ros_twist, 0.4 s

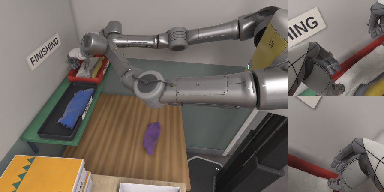R 973 -124 414, 40 3 -92, 92 1 40, 25, tips 15 30 134, 25 72 135, 7 71 135, -11 72 131. L 909 35 411, 19 -21 -96, -98 -5 -18, 31, tips 15 -27 135, 25 -74 136, 7 -75 136, -11 -75 132. Base. Camera 363 647 885, 22 -71 -66, -94 -33 4

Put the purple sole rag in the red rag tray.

right_twist: {linear: {x: -0.030, y: -0.003, z: 0.060}, angular: {x: -0.09, y: 0.14, z: -0.04}}
right_gripper: {position: 0.028}
right_thumb: {thumb_x: 0.000, thumb_y: 0.000, thumb_z: 0.000}
right_index: {index_x: 0.000, index_y: 0.003, index_z: 0.000}
right_middle: {middle_x: 0.000, middle_y: 0.004, middle_z: 0.000}
right_ring: {ring_x: 0.000, ring_y: 0.000, ring_z: 0.000}
left_twist: {linear: {x: -0.018, y: -0.001, z: 0.060}, angular: {x: -0.08, y: 0.03, z: -0.06}}
left_gripper: {position: 0.032}
left_thumb: {thumb_x: 0.000, thumb_y: 0.000, thumb_z: 0.000}
left_index: {index_x: 0.000, index_y: 0.000, index_z: 0.000}
left_middle: {middle_x: 0.000, middle_y: 0.000, middle_z: 0.000}
left_ring: {ring_x: 0.000, ring_y: 0.000, ring_z: 0.000}
cmd_vel: {linear: {x: 0.000, y: 0.000}, angular: {z: 0.000}}
